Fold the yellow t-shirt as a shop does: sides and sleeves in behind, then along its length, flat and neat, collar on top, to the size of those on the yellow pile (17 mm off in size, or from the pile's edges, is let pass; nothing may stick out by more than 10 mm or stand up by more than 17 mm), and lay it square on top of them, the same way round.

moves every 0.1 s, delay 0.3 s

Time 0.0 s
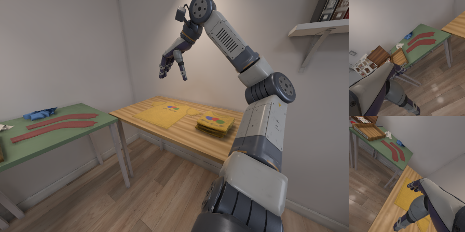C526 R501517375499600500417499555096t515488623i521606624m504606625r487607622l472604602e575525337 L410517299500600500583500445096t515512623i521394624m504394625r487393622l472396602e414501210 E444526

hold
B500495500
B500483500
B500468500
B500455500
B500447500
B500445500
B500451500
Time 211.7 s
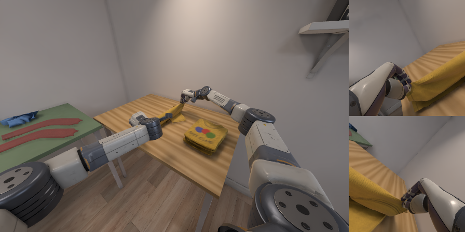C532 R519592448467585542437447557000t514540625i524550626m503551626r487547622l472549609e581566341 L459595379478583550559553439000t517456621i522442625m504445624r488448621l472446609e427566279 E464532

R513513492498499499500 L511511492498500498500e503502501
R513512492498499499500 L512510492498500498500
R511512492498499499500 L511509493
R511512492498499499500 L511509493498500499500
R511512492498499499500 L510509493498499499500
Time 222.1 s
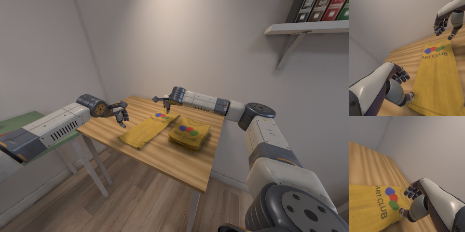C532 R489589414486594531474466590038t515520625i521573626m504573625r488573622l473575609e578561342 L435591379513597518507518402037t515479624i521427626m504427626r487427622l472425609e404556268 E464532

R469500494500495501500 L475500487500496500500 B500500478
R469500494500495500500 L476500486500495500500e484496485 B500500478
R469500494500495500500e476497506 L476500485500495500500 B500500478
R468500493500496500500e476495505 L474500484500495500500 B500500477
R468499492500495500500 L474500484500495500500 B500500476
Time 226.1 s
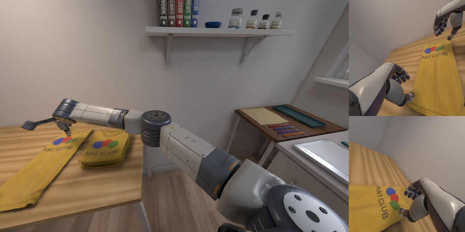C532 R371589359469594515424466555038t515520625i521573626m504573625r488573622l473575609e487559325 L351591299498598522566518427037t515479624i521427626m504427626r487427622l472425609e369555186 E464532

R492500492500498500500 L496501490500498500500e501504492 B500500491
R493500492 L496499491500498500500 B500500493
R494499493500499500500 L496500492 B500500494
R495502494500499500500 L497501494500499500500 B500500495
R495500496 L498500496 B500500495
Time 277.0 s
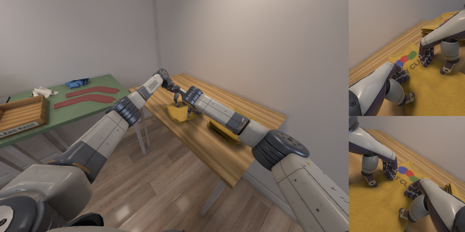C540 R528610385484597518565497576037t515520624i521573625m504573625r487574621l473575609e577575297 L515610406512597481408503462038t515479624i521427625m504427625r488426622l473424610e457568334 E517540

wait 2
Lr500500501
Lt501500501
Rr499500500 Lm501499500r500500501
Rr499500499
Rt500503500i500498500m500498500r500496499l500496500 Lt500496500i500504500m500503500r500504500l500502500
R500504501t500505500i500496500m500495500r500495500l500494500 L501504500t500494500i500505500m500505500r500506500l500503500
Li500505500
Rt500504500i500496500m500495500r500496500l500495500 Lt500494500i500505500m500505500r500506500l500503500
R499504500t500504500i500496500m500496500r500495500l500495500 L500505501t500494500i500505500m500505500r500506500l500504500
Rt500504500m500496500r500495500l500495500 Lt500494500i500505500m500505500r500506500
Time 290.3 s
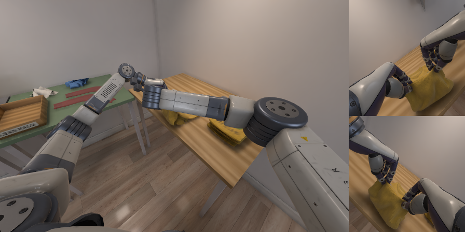C540 R501586368509593535555466577001t515538625i520555627m504554626r487546621l472549609e561550300 L488586389539592497413535465000t516462625i523448626m505447626r487453622l473451609e409580320 E517540

R489503492503498496500 L488504492503500496500
R489503493503498496500 L489504493502500496500
R491503494502498497500 L491503494502500497500
R492504495502498498500 L492503495502501497500
R494503496502498498500 L494503496
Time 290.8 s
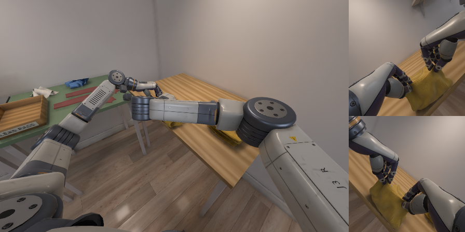C540 R494587364514590542548457577001t515538625i520555627m504554626r487546621l472549609e555550301 L481587384546589502417544467000t516461625i523448626m505447626r487453622l473451609e400584313 E517540

R497502497t502525490 L496502498500500499500
R499500499
L500500500
hold
hold
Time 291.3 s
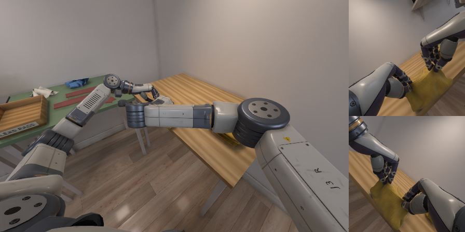C540 R491588362516588545544453577001t515539625i520555627m504555626r488546621l472549609e553550300 L478588382550587504418548468000t516461625i523448626m504447626r487453622l473451609e397586309 E517540

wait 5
R502498501 L502497501
R503495502500501500500 L503495502
R505492503 L505492503501500500500
R506490504500501500500 L506491504
R507490505499501500500 L508490505
R508491505499502500500 L509490506
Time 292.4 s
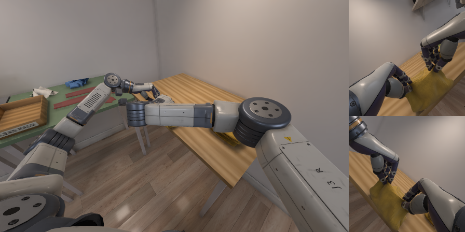C540 R492587363516588544545453576001t515539625i520555627m504555626r488546621l472549609e553550300 L479587383550587504418548468000t516461625i523448626m504447626r487453622l473451609e397586309 E517540

R510491506500502500500 L510490506
R511490507500502500500 L511491507
R512490508499503501500 L512491507499500501500
R513492508499503502500 L513491508e511491512
R513493508499503502500 L513493509499499502500
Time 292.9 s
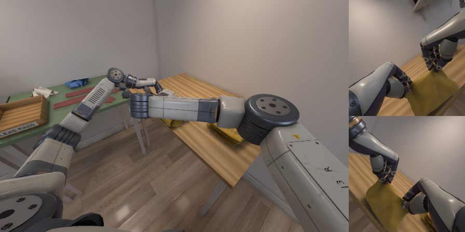C540 R496582365518589543547454575001t515539625i520555627m504555626r488546621l472549609e555547300 L484582386550587504418548468000t516461625i523448626m504447626r487453622l473451609e401584314 E517540

R513494508499502502500 L513494509499499502500
R513495509499502501500 L513495508499500502500
R513498508499502501500 L513497507499500502500
R512498508499502502500 L512498507
R511498507499502502500 L511498507499500502500
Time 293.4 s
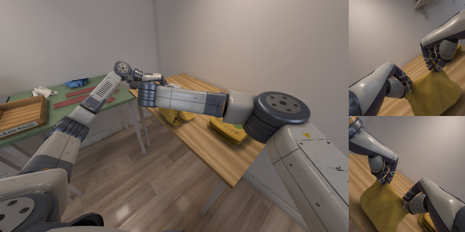C540 R503578369517590540552457574001t515539625i520555627m504555626r488546621l472549609e559546300 L490578390547588503417545467000t516461625i523448626m504447626r487453622l473451609e408580319 E517540

R510498506499502501500 L510498507
R509499506499502501500 L510498506499500501500
R508500505 L508500505
R506500504500501501500 L506500504500500501500
R504500502500501501500
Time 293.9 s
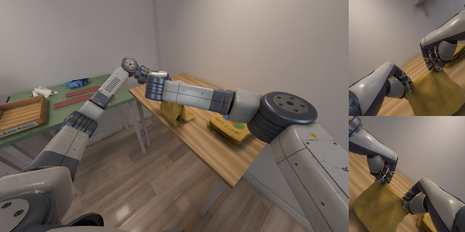C540 R509577373516591538556460573001t515539625i520555627m504555626r488546621l472549609e562546300 L496577394544590501416542466000t516461625i523448626m504447626r487453622l473451609e415578324 E517540

hold
hold
hold
L501500500
R503500502 L503501501
R505501503 L505502503
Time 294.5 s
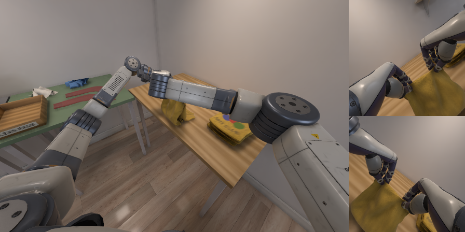C540 R511577375515592537557461572001t515539625i520555627m504555626r488546621l472549609e564546300 L498577395543590501415541466000t516461625i523448626m504447626r487453622l473451609e418577326 E517540

R508503505500500499500e503498500 L508503505500500499500
R509503506 L509503506501500498500
R510503507 L510503506501500498500
R511503507501500499500 L511503507501500498500
R512504508 L513504508501499498500
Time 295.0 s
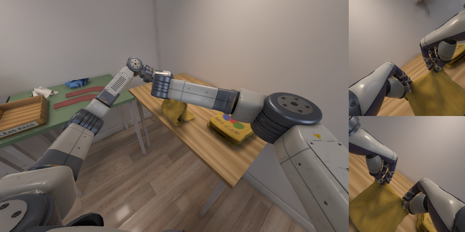C540 R514578376516591537557461572001t515539625i520555627m504555626r488546621l472549609e565546300 L501578396544590501416542466000t516461625i523448626m504447626r487453622l473451609e420577326 E517540

R513504508501500499500 L514505509502499498500
R514504508501500498500 L514505509502500497500
R514504509501500498500 L514504509502500497500
R515505509501500498500 L514505509502499497500
R515505509502500498500 L514505509503499496500
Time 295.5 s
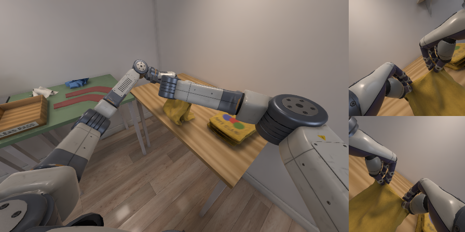C540 R520579380518591538556459572001t515539625i520555627m504555626r488546621l472549609e568547300 L507580401548588503418546467000t516461625i523448626m504447626r487453622l473451609e425578328 E517540

R515505509502500498500 L514505509503499496500
R515504509501500498500 L514504509503499496500
R515503510501500497500 L515503509503499496500
R515502510502500497500 L515503509503499496500
R514502509502500498500e507509499 L514502508503499496500
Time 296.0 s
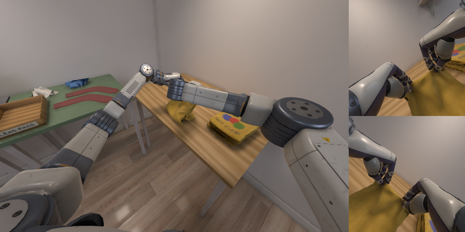C540 R528582385521589540555455571001t515539625i520555627m504555626r488546621l472549609e572549299 L515582406553584507421553468000t516461625i523448626m504447626r487453622l473451609e432580329 E517540

R514502508502500498500 L513502508503499496500
R514502508502499498500 L513501508502499496500
R513501508 L513501508502498497500
R512501507501499499500 L512500507502498497500
R511501507501499498500 L511501507502498497500
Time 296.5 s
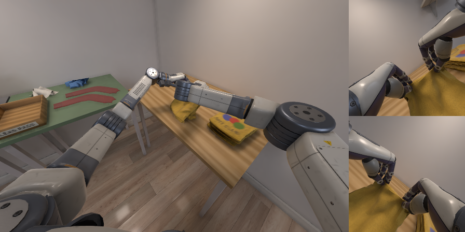C540 R536583390525587543552451569001t515539625i520555627m504555626r488546621l472549609e575552299 L523583410559580512426560470000t516461625i523448626m504447626r487453622l473451609e440582330 E517540

R510501506501499498500 L510501506502498497500
R509500505501499498500 L508501505502499498500
R507500505501499499500 L507500504502499498500
R506500504501499499500 L506499504
hold
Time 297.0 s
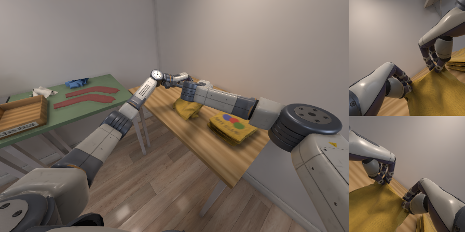C540 R542583394527585545550448569001t515539625i520555627m504555626r488546621l472549609e578553298 L529584414563576517430565469000t516461625i523448626m504447626r487453622l473451609e446582330 E517540

hold
hold
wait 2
R502500502 L502501501500499499500
R505500503 L504500502501498498500
R507500504501499499500 L507500504502498498500
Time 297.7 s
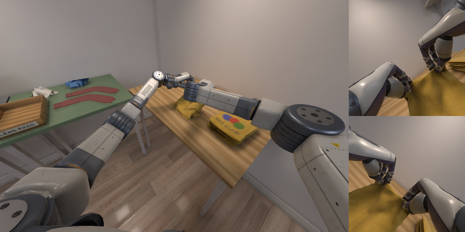C540 R544583395527585546548447570001t515539625i520555627m504555626r488546621l472549609e580553298 L531583415564575518431566470000t516461625i523448626m504447626r487453622l473451609e449582331 E517540

R508500505 L508500505502498498500m500508496
R509500505 L509500505502497498500
R510500506501500499500 L510500506502497497500
R511500507501499498500 L511500506503497497500t502476490
R513500508501499498500 L512499507503496497500
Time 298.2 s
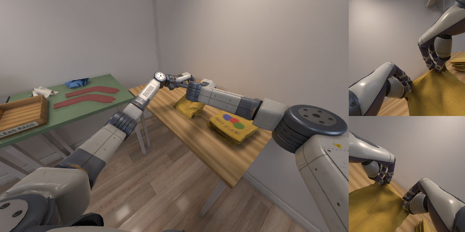C540 R546583397527584547547446569001t515539625i520555627m504555626r488546621l472549609e581553297 L533584417565573521434568469000t516461625i523448626m504447626r487453622l473451609e451583330 E517540

R514499508 L513500507503496497500
R513499508502499499500 L512500508502496496500
R512500508e504499499 L513499507503496496500
R512500508501499499500e503497499 L513500508503496497500
R513499507501500498500 L513500507503496498500
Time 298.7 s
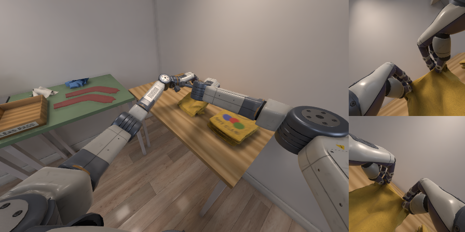C540 R553583400529583548545444569001t515539625i520555627m504555626r488546621l472549609e583554297 L539583421567568529440573468000t516461625i523447626m504447626r487453622l473451609e456583330 E517540

R513500507501500498500 L512500507503496498500
R512499507 L512499507503496497500
R510500507501499499500 L511500506502497497500
R510499506502499499500 L510500506502497498500
R509500505 L509500506502497499500
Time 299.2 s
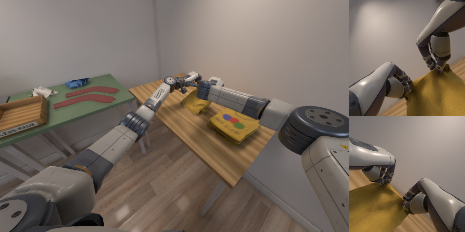C540 R560583405531581550543441568001t515539625i520555627m504555626r488546621l472549609e585553296 L546583425569563537446578468000t516461625i523447626m504447626r487453622l473451609e464582329 E517540

R507500504501500499500 L508500505
R505500504 L506500503501498499500
hold
L501500501
hold
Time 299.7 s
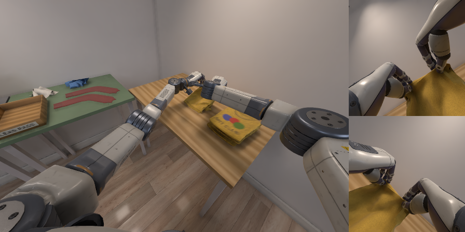C540 R564583408531579552541439568001t515539625i520555627m504555626r488546621l472549609e586554296 L551583428569559542450581468000t516460625i523447626m504447626r487453622l473451609e472579329 E517540

L500499500
hold
hold
hold
R499498499 L498498499499501501500
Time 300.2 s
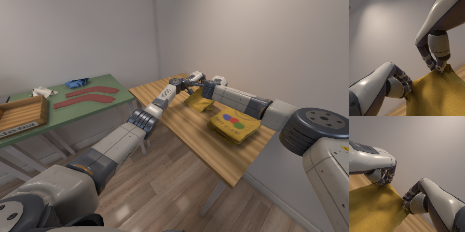C540 R565583408532579552541439568001t515539625i520555627m504555626r488546621l472549609e585554296 L552583428569558543451581468000t516460625i523447626m504447626r487453622l473451609e473578329 E517540

R497496497499500500500 L497496498498502502500
R495494496499500501500 L495494498498503502500
R493493496498501502500 L494494497497503503500
R493493496498501502500 L493493496496503504500
R492492495498501502500 L493493496496504504500
R491492494498501502500 L492492495495504505500
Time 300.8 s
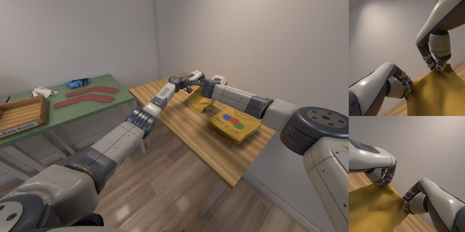C540 R564581407531580552542440568001t515539625i520555627m504555626r488546621l472549609e586553296 L551581428569561540449579468000t516460625i523447626m504447626r487453622l473451609e471577329 E517540

R490493493498501503500 L491493495495504506500
R489495493498501503500 L489494495495504506500
R488495493498501503500e497493500 L489494494494505506500
R488495493497501504500 L489495494494505507500
R488495492497501504500 L488494494494504507500
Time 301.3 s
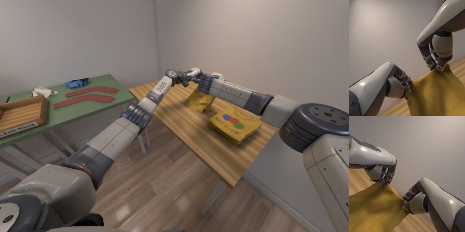C540 R559578404528583548545444569001t515539625i520555627m504555626r488546621l472549609e584551296 L547578425565569531440572465000t516461625i523447626m504447626r487453622l473451609e467573331 E517540

R487496492497501504500 L488495493494504507500
R486497492497502504500 L488495493494505507500
R486498492498502504500 L487497492495505506500
R487499492498501503500 L487498492495504506500
R487500492497500503500 L487500492495503506500
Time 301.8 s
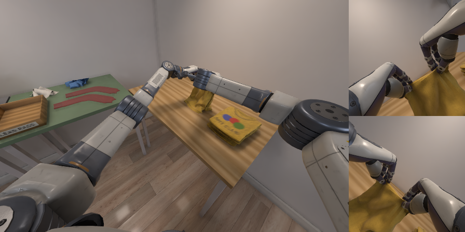C540 R552576400523587544550451571001t515539625i520555627m504555626r488546621l472549609e582549297 L541576421558579518429560463000t516461625i523447626m504448626r487453622l473451609e464566333 E517540

R487500492497500503500 L488499492496503506500
R487500492498501503500 L486500491496503506500e488496502
R488500492498501503500 L486499492497503505500e486496501
R489500493498501503500 L487500492497502504500
R490500493498500503500 L489500492497502504500
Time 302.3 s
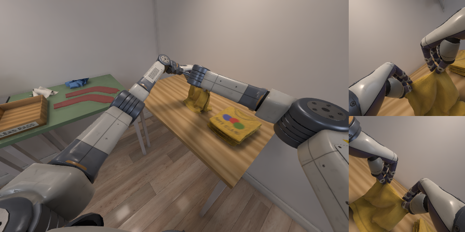C540 R545575396519590539554457572001t515539625i520555627m504555626r488546621l472549609e580548297 L533575417550587506420548464000t516461625i523447626m504448626r487453622l473451609e461562334 E517540

R490500494499500502500e498497500 L490500493498502503500
R492501494499500502500e497495501 L491500494498502503500
R493500495e497497501 L491501495
R494501497499500501500 L493501496499501502500
R496500499499500501500 L496500498
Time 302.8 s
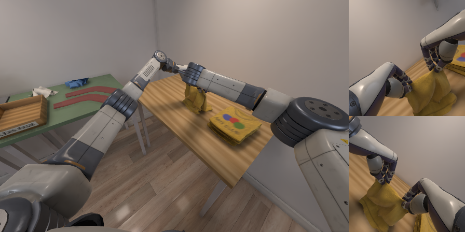C540 R539575392514592537557462573001t515539625i520555627m504555626r488546620l472549609e578548298 L527575413543590500415540465000t516461625i523447626m504448626r487453622l473451609e454562334 E517540

hold
hold
hold
hold
hold
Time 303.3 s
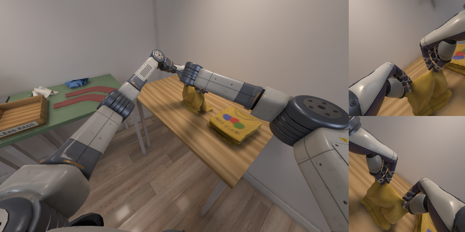C540 R536575390513593535558464573001t515539625i520555627m504555626r488546620l472549609e577547298 L524575411540591498414537466000t516461625i523447626m504448626r487453622l473451609e451562335 E517540

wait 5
R501500500
R504498502501500500500 L503499501500499499500
R506497504501500499500 L506498503501498498500
R508496505501501498500 L508497505502498497500
R509496505501501498500 L508496505502498497500
R508495505502500498500 L508495505502498496500
R508494504502500498500 L508494504503498496500
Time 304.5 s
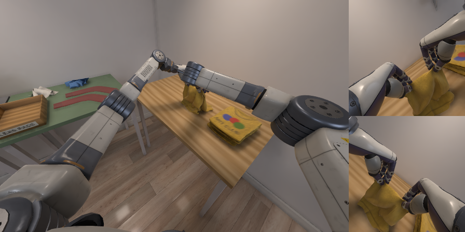C540 R538574392514592536558463573001t515539625i520555627m504555626r488546620l472549609e578547298 L525575412542591500415539464000t516461625i523447626m504448626r487453622l473451609e452562334 E517540

R506493503502500498500 L506494503503498497500
R504493503 L504494502502498497500
R502493502501500499500 L502494502
R499493500 L501494501501499499500
R493493496 L498492498
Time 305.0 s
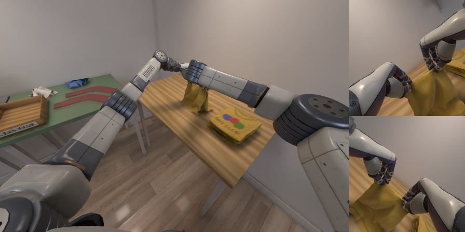C540 R542571394517591539557459571001t515539625i520555627m504555626r488546620l472549609e579546297 L529572414548588505419546463000t516461625i523447626m504448626r487453622l473451609e453563334 E517540

R488493492 L492493495500500500500
R484494490 L487494492499501501500
R484497490 L484495490499502501500
R484500490500500499500 L484497490499502501500
R485502490 L484500491499502501500
